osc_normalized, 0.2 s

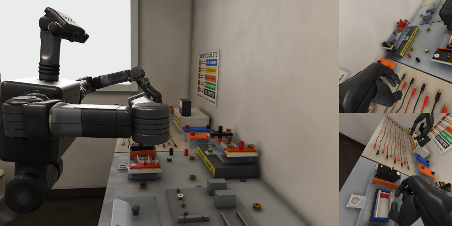R 359 110 101, 0 -1 -100, 34 94 -1, 5, tips 18 32 107, 18 60 108, 7 45 64, -10 42 58, -22 41 52. L 417 431 192, 0 0 -100, -86 50 0, 15, tips 15 -32 124, 24 -62 126, 6 -62 125, -10 -40 66, -22 -39 60. Base. Camera 326 -903 442, 13 97 -19, 99 -13 3

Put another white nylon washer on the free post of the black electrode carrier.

[-0.087, 0.268, 0.007, 0.002, -0.002, 0.187, 1.00, 0.000, 0.000, 0.000, 0.000, 0.000, 0.000, 0.000, 0.000, 0.000, 0.000, 0.000, 0.000, 0.000, 0.000, 0.000, 0.000, 0.000, 0.000, 0.000, 0.000, 0.000, 0.68, 0.000, 0.000, 0.000, 0.000, 0.000, 0.000, 0.000, 0.000, 0.000, 0.000, 0.000, 0.000, 0.000, 0.000, 0.000, 0.000, 0.000, 0.000]
